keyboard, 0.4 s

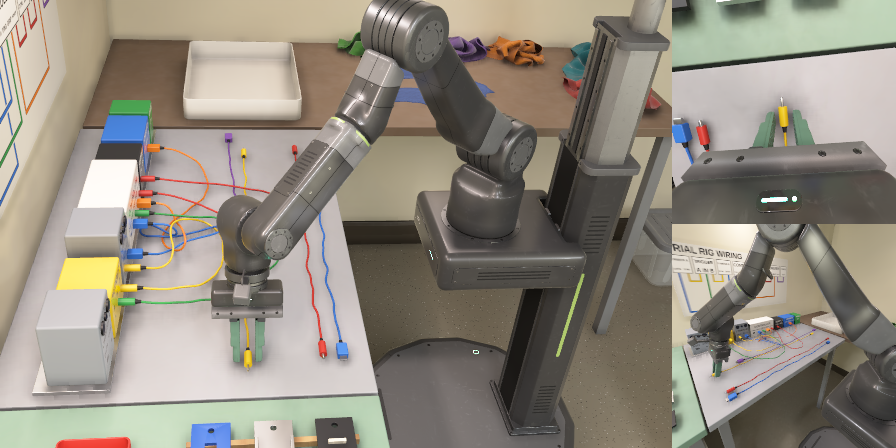R -89 872 899, 3 97 -25, -99 0 -10, 25. Base. Camera 1689, 4 56 83, 100 -6 0

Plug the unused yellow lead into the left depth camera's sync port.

> f1 x25
